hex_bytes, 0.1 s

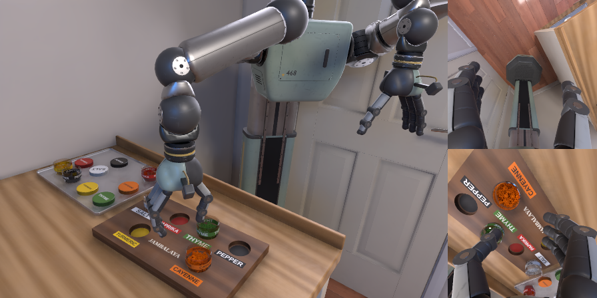R -73 393 532, 0 100 -1, -93 -1 -37, 68, tips 0 -44 145, 23 41 147, 0 42 146, -23 41 147. L 423 227 717, 0 100 0, -97 0 -23, 126, tips 0 76 145, 23 -74 147, 0 -74 147, -23 -74 147. Base. Camera 502, 2 39 92, 100 -5 0

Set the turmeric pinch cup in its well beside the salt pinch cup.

6F188E8088008008007658008008008008008008008008008008008007FF8057FF800800800000800800800800800800800800800800800800800800800
